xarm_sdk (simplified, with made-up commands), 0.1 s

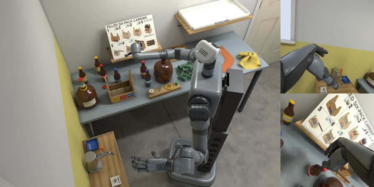R 609 -416 275, -12 -11 -99, 50 -87 4, 20, tips 17 28 123, 25 65 124, 6 65 124, -13 40 67. L 313 513 475, 70 -46 -55, -69 -64 -34, 96, tips 17 13 122, 29 -106 123, 6 -107 125, -18 -107 121. Base. Camera 153 973 1565, 19 -61 -77, -97 -24 -6
right.set_servo_cartesian([608.8, -416.1, 275.3, 177.7, 9.2, 29.4])
right.set_gripper_position(176)
right.move_thumb(16.9, 28.5, 123.1)
right.move_index(25.1, 64.9, 124.5)
right.move_middle(5.6, 64.7, 124.3)
right.move_ring(-13.1, 40.2, 66.8)
left.set_servo_cartesian([312.5, 513.4, 474.9, -148.3, -49.5, -72.5])
left.set_gripper_position(850)
left.move_thumb(16.8, 12.6, 122.0)
left.move_index(29.1, -106.0, 123.5)
left.move_middle(5.6, -106.9, 124.6)
left.move_ring(-18.0, -107.0, 121.0)
base.move(0.0, 0.0, 0.0)

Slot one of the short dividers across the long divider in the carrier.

right.set_servo_cartesian([573.5, -459.0, 273.4, 178.1, 11.9, 28.7])
right.set_gripper_position(181)
right.move_thumb(16.9, 28.3, 123.1)
right.move_index(25.2, 65.3, 124.6)
right.move_middle(5.6, 64.8, 124.3)
right.move_ring(-13.2, 40.2, 66.5)
left.set_servo_cartesian([312.4, 513.3, 474.9, -148.3, -49.4, -72.5])
